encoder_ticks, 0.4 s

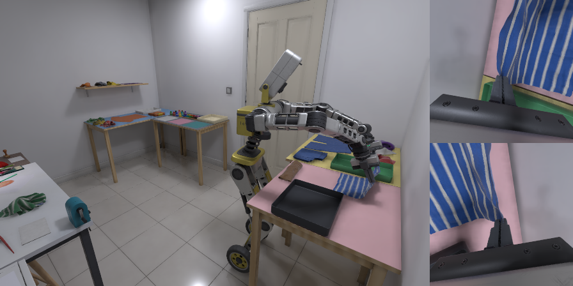R joints 100 8 -125 67 -96 53 -15, 621 -72 888, 46 -7 -89, 88 -13 46, 2. L joints 89 30 -106 60 103 -45 -76, 656 172 889, 41 -30 -86, -87 14 -46, 2. Torso joints 400. Base. Camera 428 -1255 1429, -49 80 -34, 86 51 -2
3186,2140,621,2815,961,2647,1878,2,3056,2387,841,2730,3215,1540,1186,2,400,0,0,2048

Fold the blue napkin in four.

3196,2147,614,2848,941,2640,1912,4,3061,2404,832,2764,3199,1556,1215,0,400,0,0,2048
